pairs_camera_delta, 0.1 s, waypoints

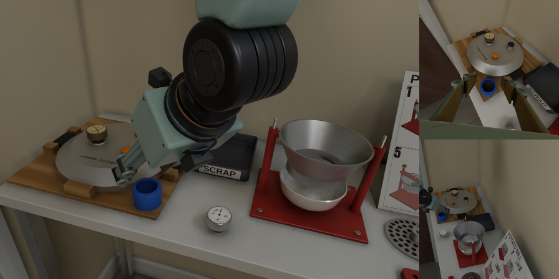R -122 56 562, -45 39 80, 80 -24 56, 76. Camera 425, 6 -86 -51

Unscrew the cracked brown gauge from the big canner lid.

position x=-27 y=-33 z=+16 rotation rx=-18.8 ry=+16.2 rz=+20.6
